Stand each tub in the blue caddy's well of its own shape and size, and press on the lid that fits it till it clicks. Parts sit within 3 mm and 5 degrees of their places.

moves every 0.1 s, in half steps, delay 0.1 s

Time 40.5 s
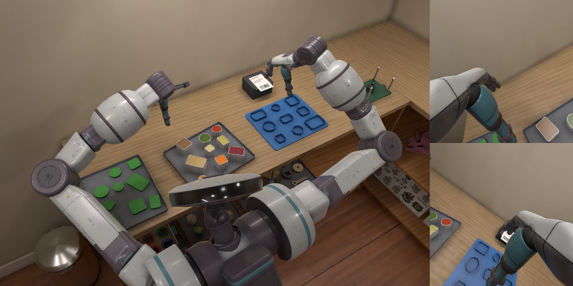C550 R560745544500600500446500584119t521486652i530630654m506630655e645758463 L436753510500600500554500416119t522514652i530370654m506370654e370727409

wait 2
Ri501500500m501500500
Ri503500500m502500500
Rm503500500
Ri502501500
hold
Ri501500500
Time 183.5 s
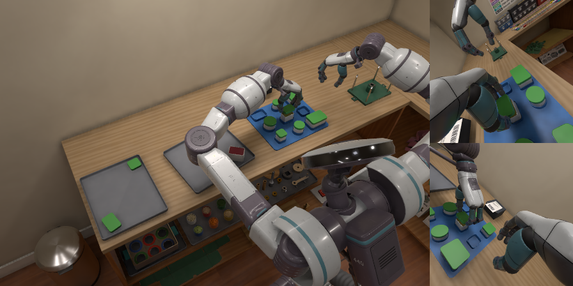C550 R623764570500600500423500564044t521526653i534590655m509590654e732752495 L578789554500600500414500450055t522481653i534405654m509406655e480747459

L499502498
hold
L500500500
hold
L502508499500502500500
L502522499500504500500e501506502
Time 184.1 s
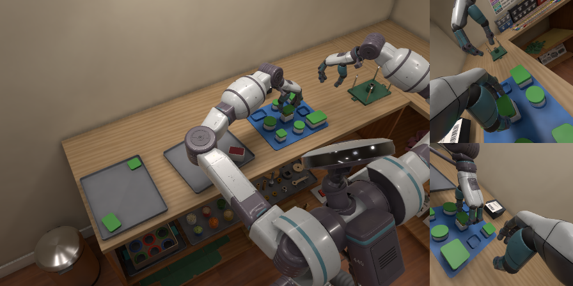C550 R623764570500600500423500564044t521526653i534590655m509590654e732752495 L578790554500600500413500450055t522481653i534405654m509406655e480747459

L503530501
L503528501
L502524499
L500520500
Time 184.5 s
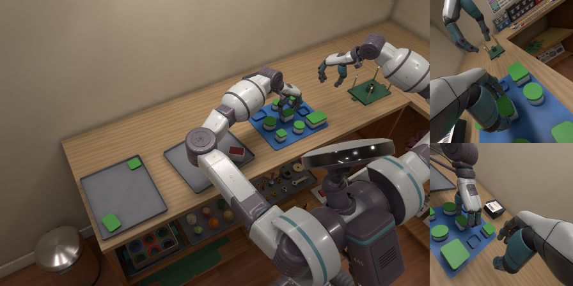C550 R623764570500600500423500564044t521526653i534590655m509590654e732752495 L578796554500600500413500451055t522481653i534405654m509406655e480750459

L498516501
hold
hold
L500506500
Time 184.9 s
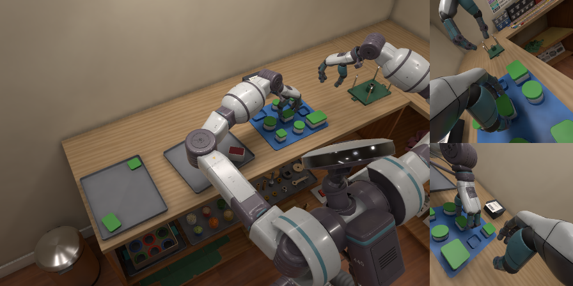C550 R623764570500600500423500564044t521526653i534590655m509590654e732752495 L578797554500600500413500451055t522481653i534405654m509406654e479751459

hold
Lt502487499i499505500m500506499
L500506500t502477496i498510499m499511497
L500510500t503469494i498514498m499515496
L500514500
L498516501t503469494i499515498m500515496
L498520501
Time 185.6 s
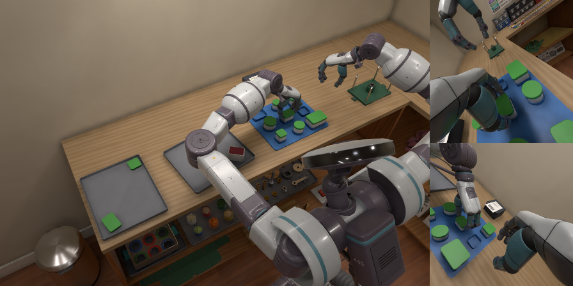C550 R623764570500600500423500564044t521526653i534590655m509590654e732752495 L578798554500600500413500451053t522479653i533405654m509407654e479752459

L500524500t502469493
L500526500
L500528500
hold
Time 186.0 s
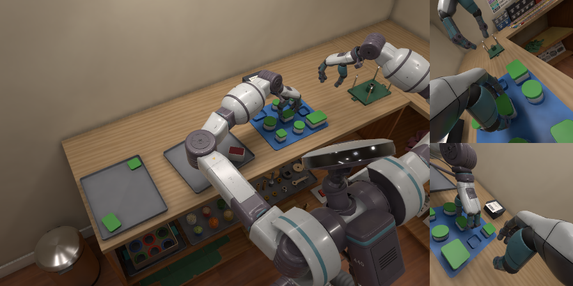C550 R623764570500600500423500564044t521526653i534590655m509590654e732752495 L578798554500600501413501451052t522479653i534406655m509407654e479752459

hold
hold
L500518500t502477496i499511498m500511497
L500512500t501492499i500504499m500504499
L500508500t500501500i500499500m500500501
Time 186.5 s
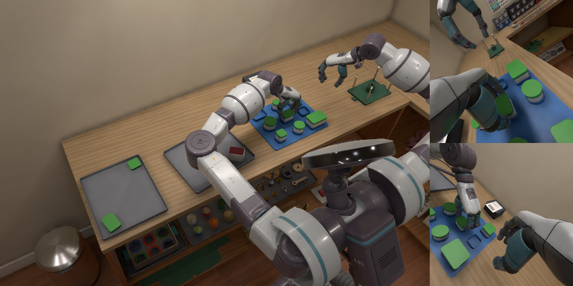C550 R623764570500600500423500564044t521526653i534590655m509590654e732752495 L578799554500600500413500451053t521479653i534406654m509407654e479752459

L499504498m500499500
Li500499500
Lt501500500i500499500m500499499
Lt500502500i500497500m500498500
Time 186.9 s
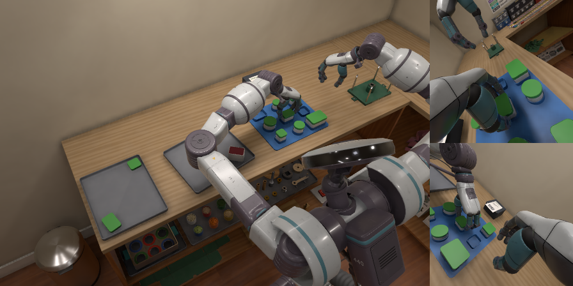C550 R623764570500600500423500564044t521526653i534590655m509590654e732752495 L578799554500600500413500451057t521481653i534403654m509405654e479752459

Lt500505500i500495500m500494500
Lm500493500
Lt500502500i500498500m500496500
R496500498t500496500i500504500m500504500 L501490502t500501500i500499500m500498500e504484502
